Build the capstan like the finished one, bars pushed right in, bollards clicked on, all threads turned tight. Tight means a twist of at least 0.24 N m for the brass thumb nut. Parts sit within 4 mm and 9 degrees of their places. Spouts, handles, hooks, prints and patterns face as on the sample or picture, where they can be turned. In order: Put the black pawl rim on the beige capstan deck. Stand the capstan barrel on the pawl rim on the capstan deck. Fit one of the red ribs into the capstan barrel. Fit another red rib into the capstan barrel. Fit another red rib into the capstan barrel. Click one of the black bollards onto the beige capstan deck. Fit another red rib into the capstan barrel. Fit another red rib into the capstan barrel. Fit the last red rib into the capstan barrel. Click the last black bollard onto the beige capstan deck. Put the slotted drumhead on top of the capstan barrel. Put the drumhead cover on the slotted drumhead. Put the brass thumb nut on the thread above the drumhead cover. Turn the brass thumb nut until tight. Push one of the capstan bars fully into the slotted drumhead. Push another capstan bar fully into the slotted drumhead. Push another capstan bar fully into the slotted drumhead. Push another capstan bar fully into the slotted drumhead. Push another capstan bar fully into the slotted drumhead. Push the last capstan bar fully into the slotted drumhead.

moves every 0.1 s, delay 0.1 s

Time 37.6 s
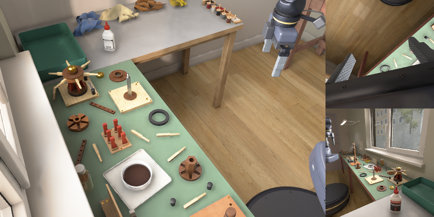C545 R580627424500600500498500400110e632534367

hold
B501498500
B504494500
B507488500
B511481500
B514475501
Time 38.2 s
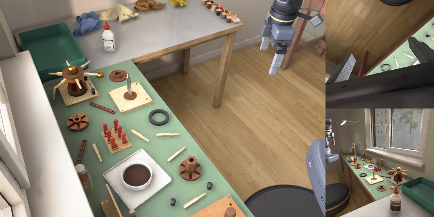C545 R578627429500600500498500400110e629534372

B518469501
B521464500
B524459500
B526455501
B529451501
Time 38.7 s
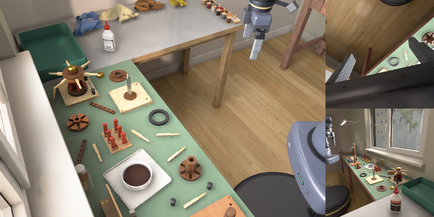C545 R568627447500600500498500400110e621534388

B531446501
B533443501
B534441501
B535440501
B536439501
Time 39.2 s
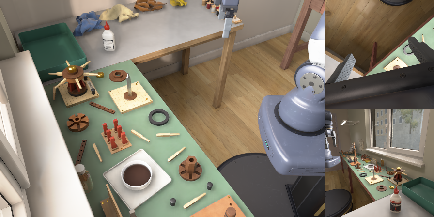C545 R548627481500600500498500400110e600534424

B536438501
B536438501
B536438501
B535440501
B534442501
